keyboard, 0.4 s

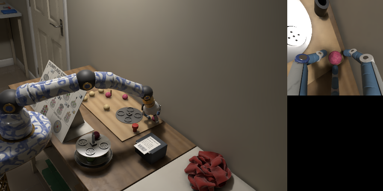R 155 967 1295, 30 88 36, 95 -23 -21, 50, tips 0 -33 146, 29 16 147, -29 17 147. Base. Camera 1861, 5 53 84, 100 -9 0

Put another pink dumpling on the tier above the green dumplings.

> f1 x10 thumb 0 4 0 index -5 -2 0 middle 4 -3 0
